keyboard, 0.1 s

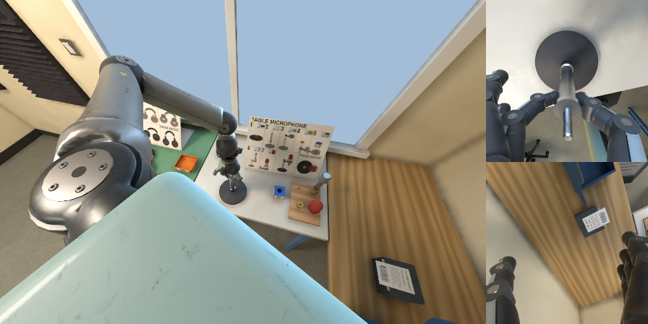R 638 339 -126, 0 100 0, -79 0 62, 126, tips 0 -75 145, 23 74 147, 0 74 147, -23 74 147. L -57 662 371, 0 100 -1, 82 -1 -57, 14, tips 0 17 143, 23 -77 145, 0 -15 145, -23 -81 144. Base. Head 38 55. Camera 812, 0 82 57, 100 0 0

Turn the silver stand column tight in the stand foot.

L> e1 x14
